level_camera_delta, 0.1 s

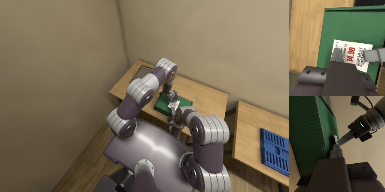R 246 775 331, 14 13 98, 7 -99 13, 0. L 279 771 412, 52 85 5, -47 34 -81, 0. Base. Camera 889, 0 86 51, 100 0 0

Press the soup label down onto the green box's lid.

R500500500500500500501 L500504500500500500501 B500500500
